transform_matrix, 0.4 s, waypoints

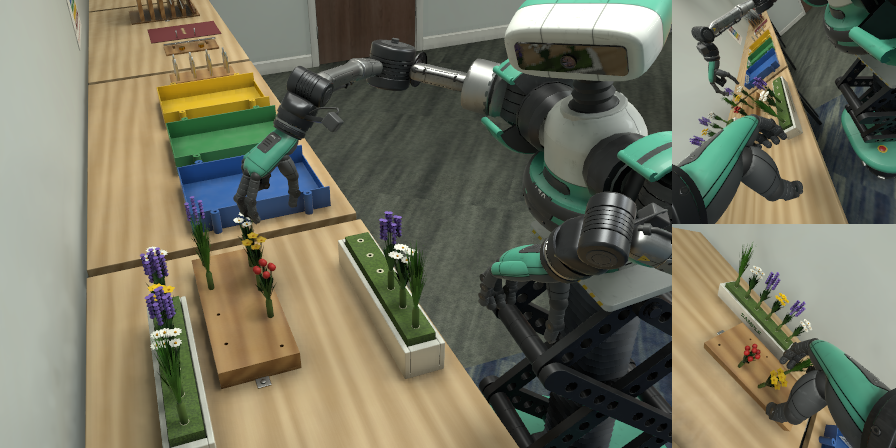R 594 -117 219, -1 0 -100, 94 33 -1, 62, tips 15 8 124, 24 85 125, 7 85 125, -10 41 66, -22 39 60. L 308 288 230, 1 0 -100, -25 97 -1, 68, tips 15 -5 124, 21 -88 125, 4 -88 126, -13 -89 121, -27 -88 109. Base. Camera 679 899 807, -16 -83 -53, -97 22 -5
right matrix: -0.330 0.944 -0.011 0.594 0.944 0.330 -0.001 -0.117 0.003 -0.011 -1.000 0.219; gripper: 0.062; thumb: 0.015 0.008 0.124; index: 0.024 0.085 0.125; middle: 0.007 0.085 0.125; ring: -0.010 0.041 0.066; little: -0.022 0.039 0.060
left matrix: -0.967 -0.254 0.012 0.308 -0.254 0.967 -0.004 0.288 -0.010 -0.007 -1.000 0.230; gripper: 0.068; thumb: 0.015 -0.005 0.124; index: 0.021 -0.088 0.125; middle: 0.004 -0.088 0.126; ring: -0.013 -0.089 0.121; little: -0.027 -0.088 0.109
base: 0.000 0.000 0.000

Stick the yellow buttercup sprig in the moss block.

right matrix: -0.331 0.944 0.007 0.634 0.944 0.331 -0.005 -0.130 -0.007 0.005 -1.000 0.155; thumb: 0.015 0.009 0.124; little: -0.021 0.039 0.060
left matrix: -0.967 -0.254 0.011 0.308 -0.254 0.967 -0.005 0.288 -0.010 -0.007 -1.000 0.230; index: 0.021 -0.089 0.125; middle: 0.004 -0.089 0.126
